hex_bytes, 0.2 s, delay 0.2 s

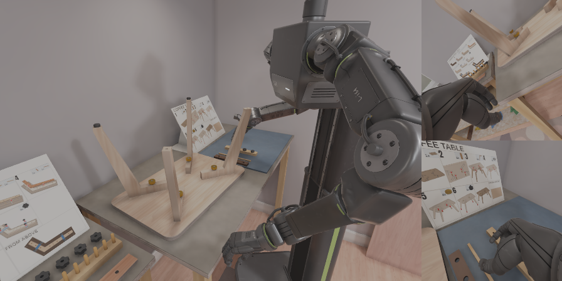R 117 490 1160, -50 86 -10, 4 14 99, 21, tips 13 16 104, 13 63 105, 5 37 62, -8 34 56, -18 33 50. L 63 544 448, -20 98 4, 95 20 -23, 13, tips 13 -27 104, 17 -52 106, 3 -52 105, -11 -52 102, -23 -54 92. Base. Camera 605, 0 39 92, 100 1 0

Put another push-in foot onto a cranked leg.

6BC9038846F07C690ABBF8008008008008008008008008008008008008008008008047FE7FF800800800D77800800800800800800800800800800800800800800800800800800
